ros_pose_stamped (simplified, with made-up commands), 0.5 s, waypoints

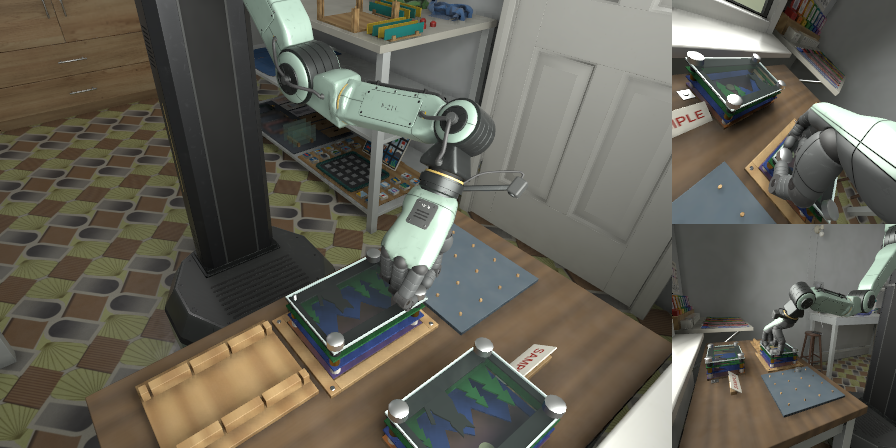R 731 -8 791, 0 0 -100, 31 -95 0, 13, tips 23 34 129, 23 78 131, 8 54 84, -13 50 74. Base. Camera 1057 -388 1304, -65 45 -61, 57 82 1
pose: {position: {x: 0.7309, y: -0.0081, z: 0.7911}, orientation: {x: -0.988, y: -0.157, z: -0.001, w: 0.001}}
gripper: {position: 0.0128}
thumb: {thumb_x: 0.0234, thumb_y: 0.0343, thumb_z: 0.1288}
index: {index_x: 0.0234, index_y: 0.0783, index_z: 0.1313}
middle: {middle_x: 0.0082, middle_y: 0.0542, middle_z: 0.0841}
ring: {ring_x: -0.0134, ring_y: 0.0502, ring_z: 0.0740}
base: {forward: 0.0000, left: 0.0000, turn_left: 0.000}

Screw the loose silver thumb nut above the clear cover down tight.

pose: {position: {x: 0.7307, y: -0.0085, z: 0.7912}, orientation: {x: -0.988, y: -0.157, z: -0.001, w: 0.001}}
gripper: {position: 0.0042}
thumb: {thumb_x: 0.0079, thumb_y: 0.0404, thumb_z: 0.1286}
index: {index_x: 0.0378, index_y: 0.0711, index_z: 0.1303}
middle: {middle_x: 0.0082, middle_y: 0.0542, middle_z: 0.0843}
ring: {ring_x: -0.0134, ring_y: 0.0502, ring_z: 0.0733}
